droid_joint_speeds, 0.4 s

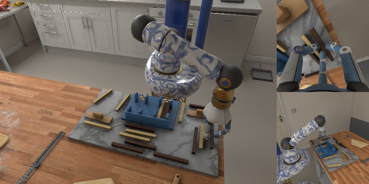R joints -163 -60 -105 96 -61 74 42, 487 239 40, 0 0 -100, 87 49 0, 17, tips 0 -17 146, 14 8 146, -13 7 146. Torso joints 562. Base. Camera 1013 133 625, -74 -24 -63, -29 96 -3

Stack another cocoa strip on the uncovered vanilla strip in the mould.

[0.46, 0.23, 0.28, 0.26, 0.20, 0.06, -0.14, 0.90, 0.000, 0.000, 0.000, 0.000, 0.000, 0.000, 0.000, 0.000, 0.000, 0.000, 0.000, 0.000, 0.000]
